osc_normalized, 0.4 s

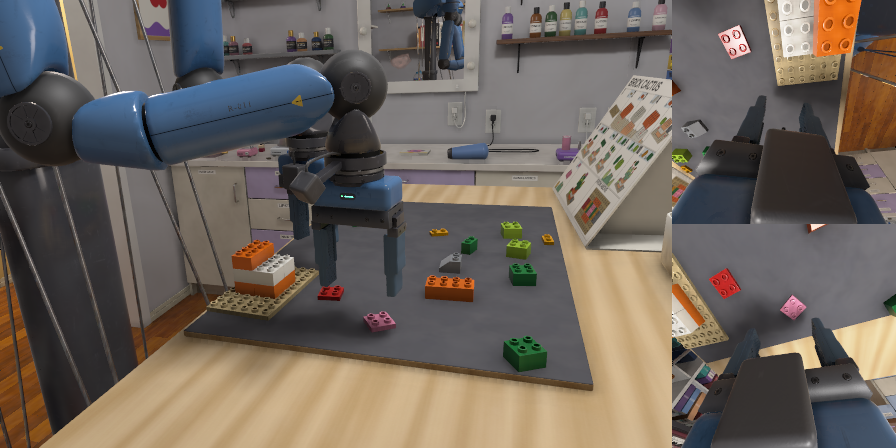R 412 -71 74, 0 0 -100, 99 -11 0, 75. L 291 89 71, 0 0 -100, -94 34 0, 49. Base. Camera 588 -622 321, -33 90 -29, 94 33 -5

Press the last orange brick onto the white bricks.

[0.000, 0.000, 0.000, 0.000, 0.000, 0.000, -0.60, 0.000, 0.000, 0.000, 0.000, 0.000, 0.000, -0.05, -0.048, 0.369, -0.169]
